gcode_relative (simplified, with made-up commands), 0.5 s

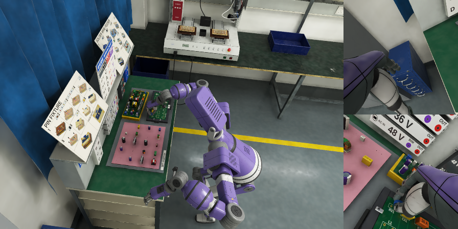R 541 -353 62, 0 0 -100, 100 -4 0, 3, tips 15 38 124, 24 55 125, 6 56 125, -10 43 56. L 420 380 197, 0 0 -100, -97 -26 0, 96, tips 15 12 123, 21 -106 124, 4 -106 125, -13 -107 122. Base. Camera 373 950 1480, 1 -68 -73, -100 -7 6

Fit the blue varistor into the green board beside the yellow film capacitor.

T1 G91 G1 X-0.1 Y0.1 Z-6.1 A1.3 B0.6 C-4.8 S0.0
